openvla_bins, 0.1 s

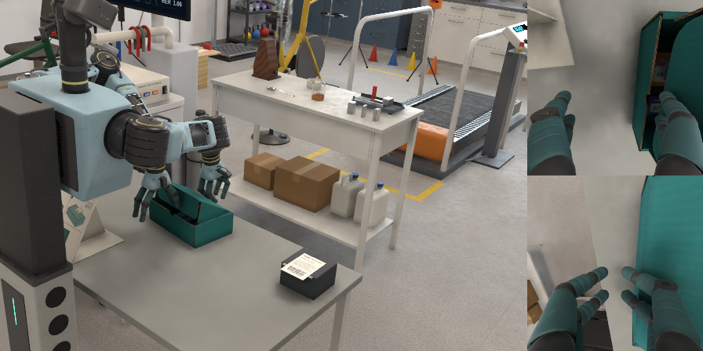R -163 69 1977, 6 85 52, -71 40 -58, 17, tips 18 -17 131, 19 16 131, -19 16 130, -19 -17 131. L -330 103 1806, -4 90 43, 71 -28 65, 112, tips 19 67 131, 19 -66 131, -19 -66 131, -19 67 131. Base. Camera 968, 7 -91 -41

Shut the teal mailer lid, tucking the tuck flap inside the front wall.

128 128 128 128 128 128 44 128 128 128 128 129 128 128 128 128 128 128 128 128 131 129 128 128 128 255 128 128 128 128 128 128 128 128 128 128 128 128 128 128 128
